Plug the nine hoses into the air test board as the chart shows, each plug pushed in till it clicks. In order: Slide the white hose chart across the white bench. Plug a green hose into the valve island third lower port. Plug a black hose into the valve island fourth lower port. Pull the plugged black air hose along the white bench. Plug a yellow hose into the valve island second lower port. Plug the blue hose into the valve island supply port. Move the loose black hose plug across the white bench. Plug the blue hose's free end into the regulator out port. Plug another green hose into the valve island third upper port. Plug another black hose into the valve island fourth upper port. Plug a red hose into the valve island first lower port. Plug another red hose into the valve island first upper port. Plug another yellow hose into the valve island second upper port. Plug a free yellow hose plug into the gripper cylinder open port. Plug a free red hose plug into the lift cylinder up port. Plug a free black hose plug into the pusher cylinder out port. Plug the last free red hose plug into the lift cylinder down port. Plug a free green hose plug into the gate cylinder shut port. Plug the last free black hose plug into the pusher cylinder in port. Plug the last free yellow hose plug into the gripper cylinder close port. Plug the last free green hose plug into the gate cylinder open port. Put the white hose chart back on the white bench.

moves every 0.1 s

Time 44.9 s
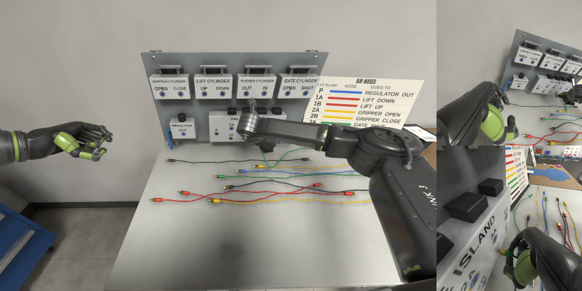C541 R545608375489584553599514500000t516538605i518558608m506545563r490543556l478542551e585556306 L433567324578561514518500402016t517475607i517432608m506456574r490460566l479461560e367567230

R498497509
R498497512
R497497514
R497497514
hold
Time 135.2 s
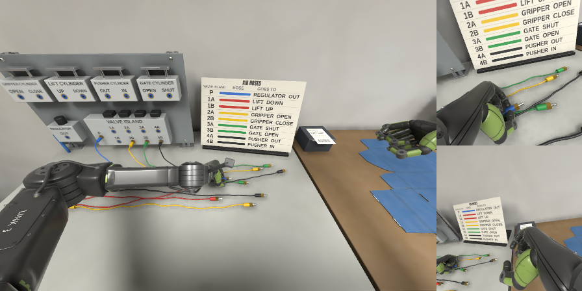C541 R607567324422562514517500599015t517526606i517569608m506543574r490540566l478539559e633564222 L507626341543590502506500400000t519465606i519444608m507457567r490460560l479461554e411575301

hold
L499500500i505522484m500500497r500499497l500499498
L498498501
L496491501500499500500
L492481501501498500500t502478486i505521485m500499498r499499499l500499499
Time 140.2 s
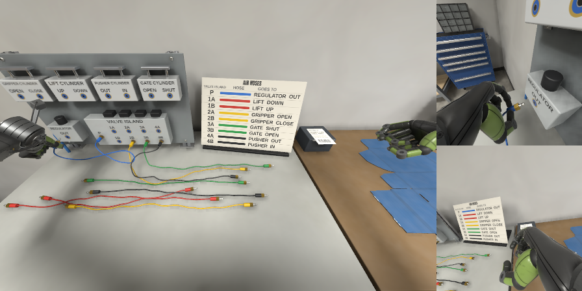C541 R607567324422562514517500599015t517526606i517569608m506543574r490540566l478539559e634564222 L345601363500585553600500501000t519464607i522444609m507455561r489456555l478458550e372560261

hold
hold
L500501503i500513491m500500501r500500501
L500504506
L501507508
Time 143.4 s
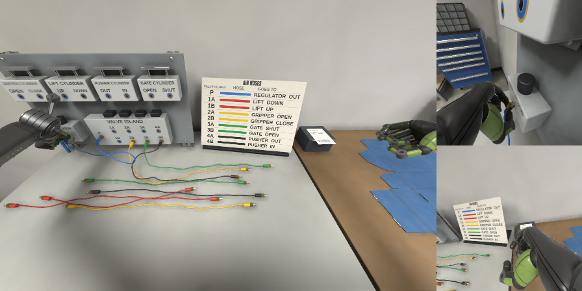C541 R607567324422562514517500599015t517526606i517569608m506543574r490540566l478539559e634564222 L347601375500584554600500501000t515464606i518444609m507455562r489456556l478458550e378561272

hold
hold
L503500504
L504501505
L504501506
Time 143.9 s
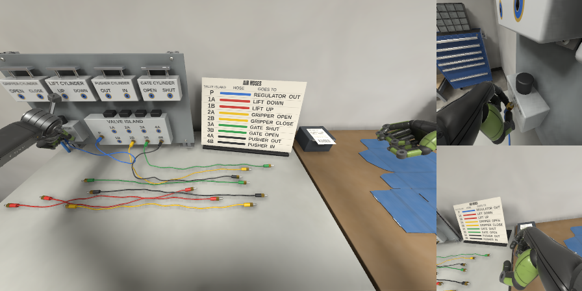C541 R607567324422562514517500599015t517526606i517569608m506543574r490540566l478539559e634564223 L347601376499584554600500501000t515464606i518444609m507455562r489456556l478458550e378561273

L504502506
hold
Lt507477485
hold
hold
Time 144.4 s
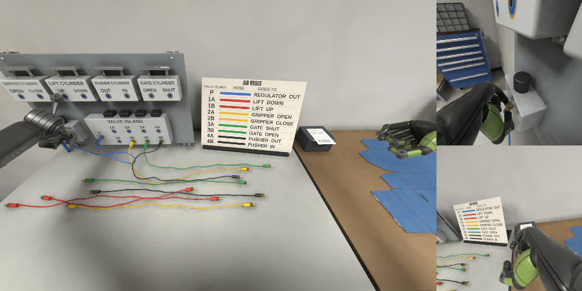C541 R607567324422562514517500599015t517526606i517569608m506543574r490540566l478539559e634564223 L348602377500584554600500501000t514463606i518444608m507455562r489456556l478458550e379561274

L502498503
L502496505
L502495506
L502494507
hold
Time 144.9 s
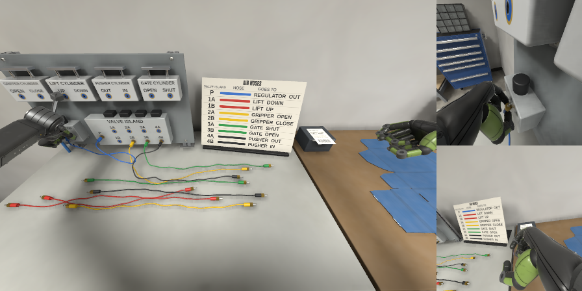C541 R607567324422562514517500599015t517526606i517569608m506543574r490540566l478539559e634564223 L348601378499585553600500501000t514463605i519444608m507455562r489456556l478458550e379561276

hold
hold
hold
L501497507
L499497508t508478486i505522484
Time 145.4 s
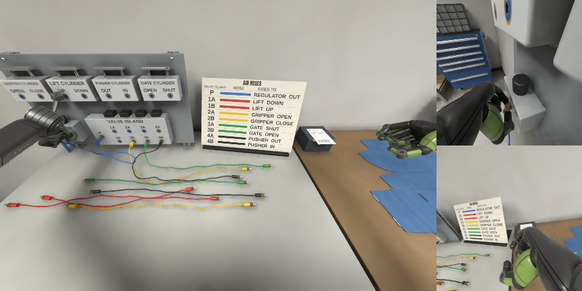C541 R607567324422562514517500599015t517526606i517569608m506543574r490540566l478539559e634564223 L347601378499585553600500501000t514463605i519445607m507455562r489456556l478458550e380561276

L498496510
L497496511
L498497511
hold
hold
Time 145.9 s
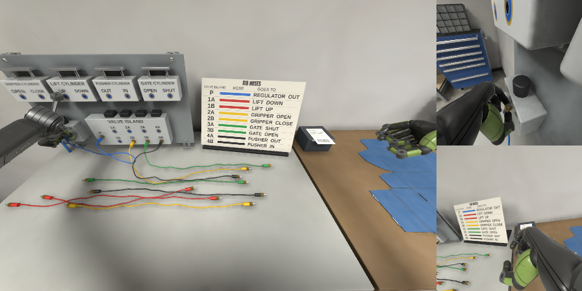C541 R607567324422561514517500599015t517526606i517569608m506543574r490540566l478539559e633564224 L346601379499585553600500502000t514464605i519446607m507455562r489456556l478458550e380561278

L500498511
L500500512
L500501513
L500502513t506476486i504519487
L501502513
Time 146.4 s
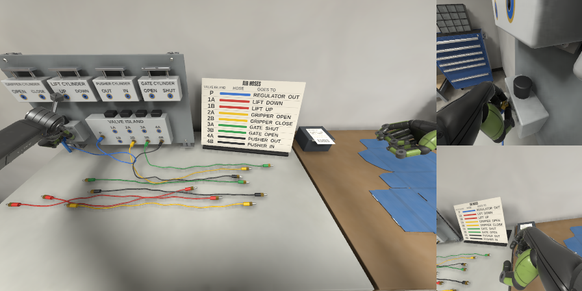C541 R607567324422561514517500599015t517526606i517569608m506543574r490540566l478539559e633564224 L345602379498585553600500502000t516459603i520450605m507455562r489456556l478458550e380561279

Lt504482489
hold
Li504517488
hold
L503502513t505482489
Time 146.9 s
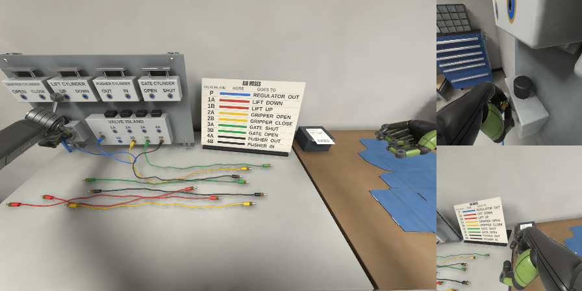C541 R607567325422561514517500599015t517526606i517569608m506543574r490540566l478539559e633564225 L345601379498585553600501502000t516459603i520450605m507455562r489456556l478458550e380561279

L503503511t505481488
L503503507i504517487
L504505501
L504507495498501500500i504518487
L504511486497499500500t505481487
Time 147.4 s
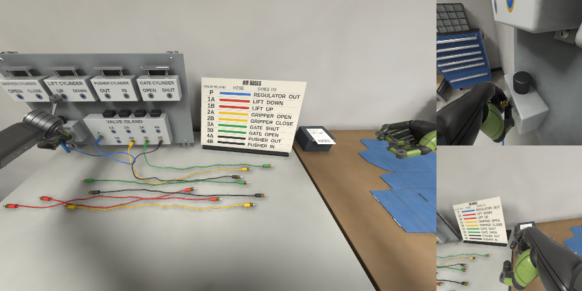C542 R607567324422562513517500599015t517526606i517569608m506543574r490540566l478539559e634564222 L347604376499585553600500501000t516459604i520450607m507455562r489456556l478458550e379561274

L504513478496497499500t505480486i505519485
L504516474495496499500t504483489i503516488r500500499
L505519474494495499500t504486493i503512492m500500499r500499498
L506522475493494499500t503490495i502509494
L506522478493494499500t503489494i502510493r500500499
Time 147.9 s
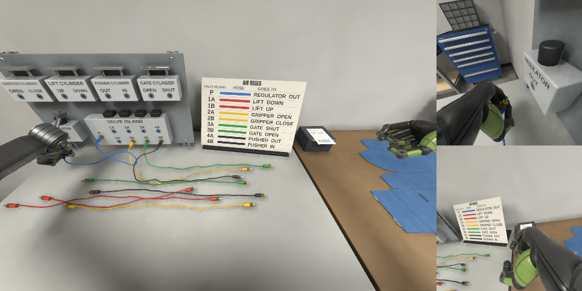C541 R607567324422562514517500599015t517526606i517569608m506543574r490540566l478539559e634564222 L349614362495590544599500511000t516459605i519450607m507455562r490456555l478458550e375563268

L504522481493494499500t504487492i503512491r500501500
L502520484493495499500t503490495i502509494
L502517489494496498500t503488493i502511492m500500501
L501513493496496499500t504486492i503512491
L500506496t503490495i502509494
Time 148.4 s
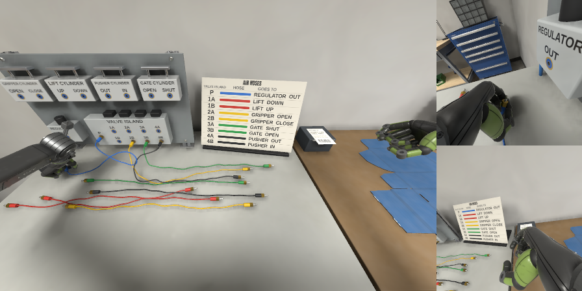C542 R607567324422562514517500599015t517526606i517569608m506543574r490540566l478539559e634564222 L350624355493594534598500519000t516458605i520450607m507455562r490457555l478458550e376565268

L500501498499500500500
Lr500500501
Ll500500501
hold
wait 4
Lt503492495i502508494m500500501l501501500
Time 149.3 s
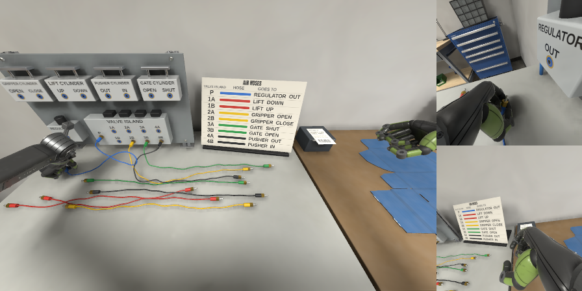C542 R607567324422562514517500599015t517526606i517569608m506543574r490540566l478539559e634564222 L350624355494594533598500519000t516459605i519450608m507455562r490457556l478458551e376566268

Lt502499500i500499498m500500503r500501502l501500501
Lt502509501i499488500m500503507r500501505l501501504
Lt501514501i498483500m499502510r500502505l501502508
Lt500514502i498485500m499501509
Lt500509502i499490499m499499507r500500502
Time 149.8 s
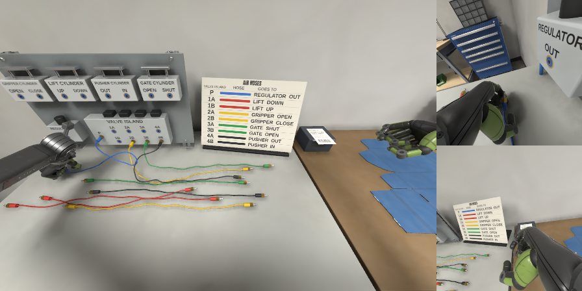C542 R607567324422562514517500599015t517526606i517569608m506543574r490540566l478539559e634564222 L350624355494594533598500519012t517472607i517432608m506457573r490459562l479460558e376566268

Lt500504500i499495499m500499505r500500502
Li499499500r500500502
Li500502500m501500500r500500502
Lm500500499r500500502
hold
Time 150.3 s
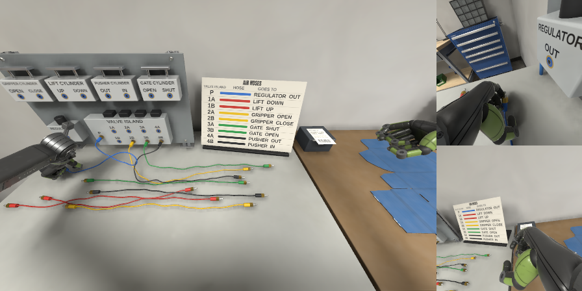C542 R607567324422562514517500599015t517526606i517569608m506543574r490540566l478539559e634564222 L350624355494594533598500519016t517475606i517431608m506456575r490459565l479460559e376566268

Lm500500499
Lr500501501
hold
hold
hold
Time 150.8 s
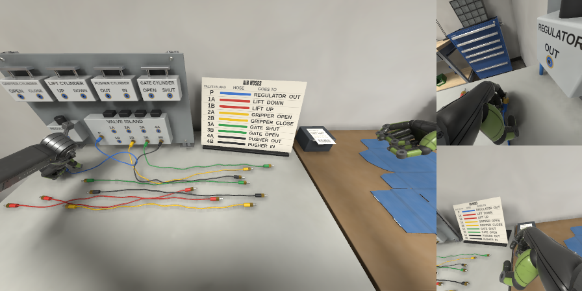C542 R607567324422562514517500599015t517526606i517569608m506543574r490540566l478539559e634564222 L350624355494594533598500519016t517474606i517431608m506456574r490460566l479460559e376566268

L499499499500499500500
L499499499501497500500
L498498499501495500500
L497496499502492501500
L496494498502489501500
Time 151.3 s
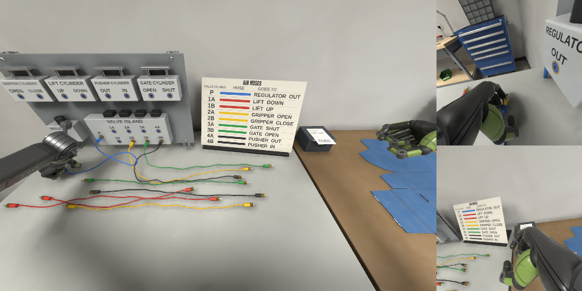C542 R607567324422562514517500599015t517526606i517569608m506543574r490540566l478539559e634564222 L349623355490593535596500529016t517474606i517431608m506456574r490460566l479460559e376566269

L496492496502486501500
L496491495503485501500
L497489495503486502500
L497489494502487502500
L498490494502488501500
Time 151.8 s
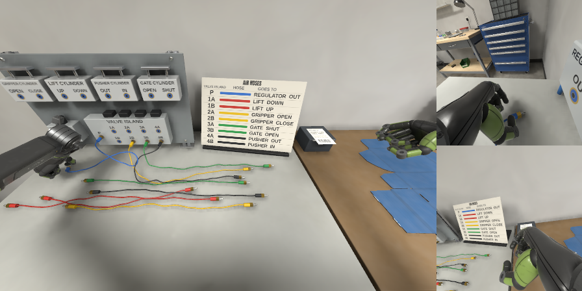C542 R607567324422562514517500599015t517526606i517569608m506543574r490540566l478539559e634564222 L346618353478591535585501552016t517474606i517431607m506456574r490460566l479460559e378565273

L498493495502491500500
L499496497
L499498499500499500500
hold
hold
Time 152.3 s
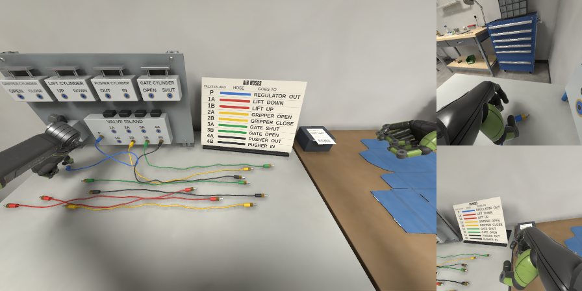C542 R607567324422562514517500599015t517526606i517569608m506543574r490540566l478539559e634564222 L346617352476591534582500558016t517474606i517431607m506456574r490460566l479460559e379565274

hold
hold
hold
hold
hold
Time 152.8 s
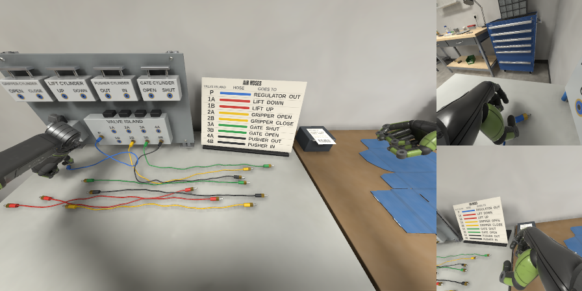C542 R607567324422562514517500599015t517526606i517569608m506543574r490540566l478539559e634564222 L346617352476591534582500557016t517474606i517431607m506456574r490460566l479460559e379565274

hold
hold
hold
hold
hold
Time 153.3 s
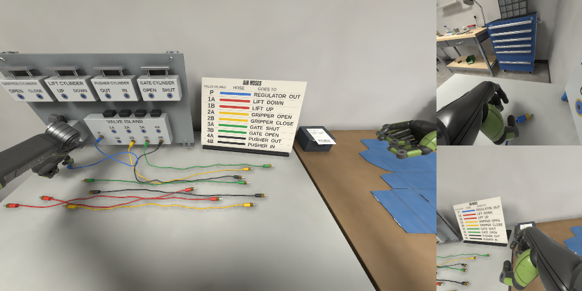C542 R607567324422562514517500599015t517526606i517569608m506543574r490540566l478539559e634564222 L346617352476591534582500557016t517474606i517431607m506456574r490460566l479460559e379565274

hold
hold
hold
hold
hold
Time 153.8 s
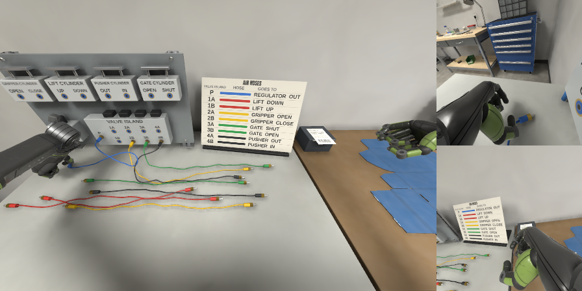C542 R607567324422562514517500599015t517526606i517569608m506543574r490540566l478539559e634564222 L346617352476591534582500557016t517474606i517431607m506456574r490460566l479460559e379565274

hold
hold
hold
hold
hold
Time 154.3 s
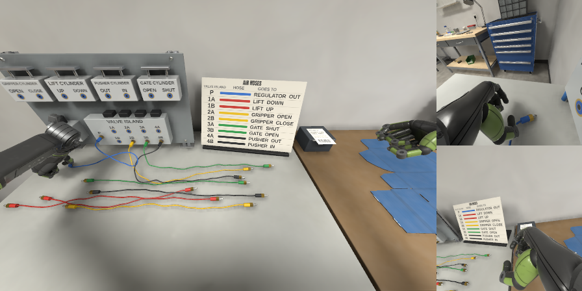C542 R607567324422562514517500599015t517526606i517569608m506543574r490540566l478539559e634564222 L346617352476591534582500557016t517474606i517431607m506456574r490460566l479460559e379565274

hold
hold
hold
hold
hold
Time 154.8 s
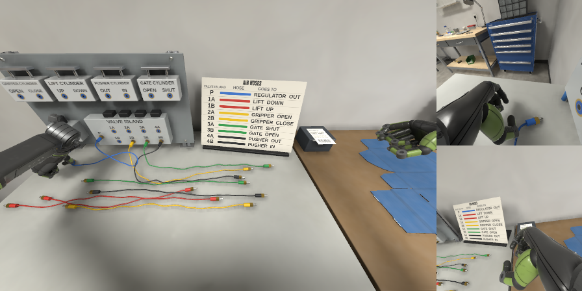C542 R607567324422562514517500599015t517526606i517569608m506543574r490540566l478539559e634564222 L346617352476591534582500557016t517474606i517431607m506456574r490460566l479460559e379565274

hold
hold
hold
hold
hold
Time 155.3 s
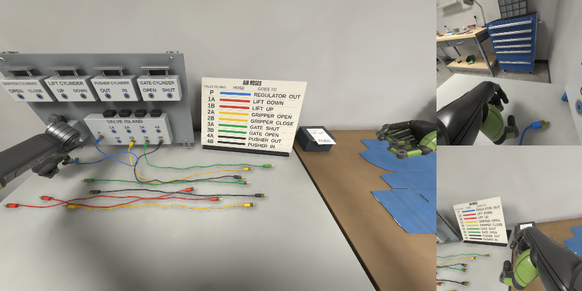C542 R607567324422562514517500599015t517526606i517569608m506543574r490540566l478539559e634564222 L346617352476591534582500557016t517474606i517431607m506456574r490460566l479460559e379565274

hold
hold
hold
hold
hold
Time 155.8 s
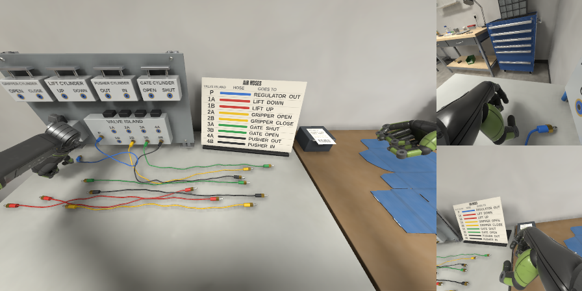C542 R607567324422562514517500599015t517526606i517569608m506543574r490540566l478539559e634564222 L346617352476591534582500557016t517474606i517431607m506456574r490460566l479460559e379565274

hold
hold
hold
hold
hold
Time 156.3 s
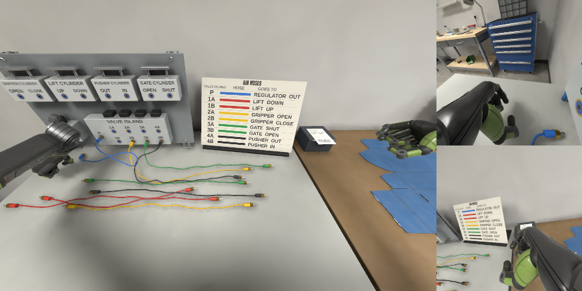C542 R607567324422562514517500599015t517526606i517569608m506543574r490540566l478539559e634564222 L346617352476591534582500557016t517474606i517431607m506456574r490460566l479460559e379565274

hold
L501499503500501500500
L503500508501504501500
L505501515501507501500
L506501520501510501500
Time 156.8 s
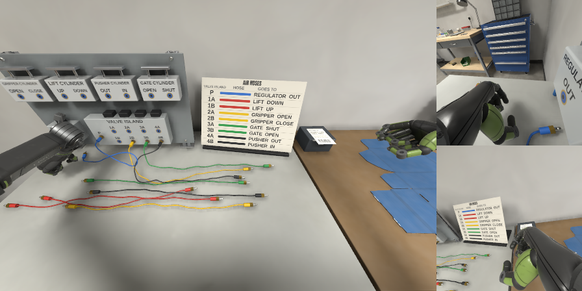C541 R607567324422562514517500599015t517526606i517569608m506543574r490540566l478539559e634564222 L348617357478590537586500551016t517474606i517431607m506456574r490460566l479460559e380565276

L507501525501512501500
L508501526502512501500
L507501524502511501500
L506501519501509500500
L503500510501505500500
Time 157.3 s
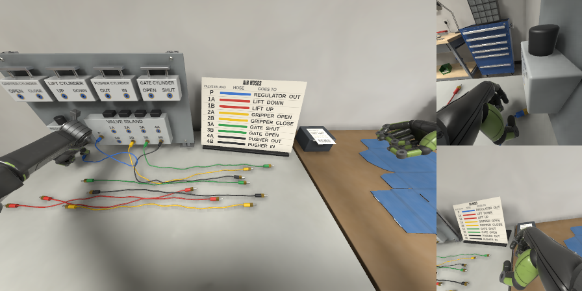C542 R607567324422562513517500599015t517526606i517569608m506543574r490540566l478539559e633564222 L352618370485589542594500533016t517474606i517431607m506456574r490460566l479460559e384566281

hold
hold
hold
hold
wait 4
L500500500
